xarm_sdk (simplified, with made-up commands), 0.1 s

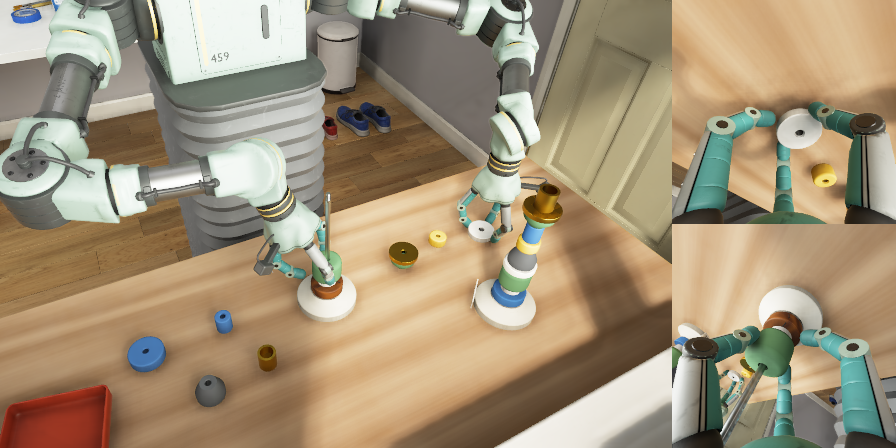R 464 -16 85, 13 35 -93, -98 -12 -19, 52, tips 0 -39 146, 26 15 146, -28 17 146. L 454 389 14, 0 0 -100, 99 -15 0, 46, tips 0 40 146, 18 -10 143, -28 -17 146. Camera 991 -264 724, -65 35 -68, 46 89 2
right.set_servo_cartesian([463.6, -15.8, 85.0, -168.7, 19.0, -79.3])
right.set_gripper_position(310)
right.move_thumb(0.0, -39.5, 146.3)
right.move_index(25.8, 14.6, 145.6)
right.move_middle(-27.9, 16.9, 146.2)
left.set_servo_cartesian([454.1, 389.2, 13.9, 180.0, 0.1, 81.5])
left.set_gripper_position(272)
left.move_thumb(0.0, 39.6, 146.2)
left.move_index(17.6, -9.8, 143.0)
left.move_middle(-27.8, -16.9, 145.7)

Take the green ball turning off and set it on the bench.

right.set_servo_cartesian([464.4, -15.2, 87.4, -168.7, 19.0, -79.3])
right.set_gripper_position(185)
right.move_thumb(0.0, -31.4, 144.5)
right.move_index(18.5, 10.9, 142.7)
right.move_middle(-19.6, 11.0, 143.1)
left.set_servo_cartesian([453.8, 389.6, 11.3, 180.2, -0.1, 81.4])
left.set_gripper_position(182)
left.move_thumb(0.0, 35.6, 145.7)
left.move_index(17.6, -9.6, 143.1)
left.move_middle(-24.3, -11.9, 144.7)
